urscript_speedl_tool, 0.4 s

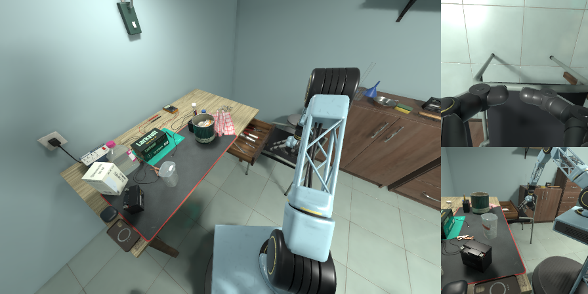R 498 836 672, 0 100 0, -83 0 56, 14, tips 0 -20 158, 30 124 157, 0 17 160, -30 125 157. Base. Head 2 48. Camera 1500, 0 74 67, 100 0 0

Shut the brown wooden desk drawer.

speedl(in_tool([0.000, 0.001, 0.012, 0.00, 0.00, 0.00]), a=5)
rq_move(231)
set_thumb([0.000, 0.000, 0.000])
set_index([0.000, 0.000, 0.000])
set_middle([0.000, 0.000, 0.000])
set_ring([0.000, 0.000, 0.000])
set_base([0.000, 0.000, 0.000])
set_head([0.00, 0.00])
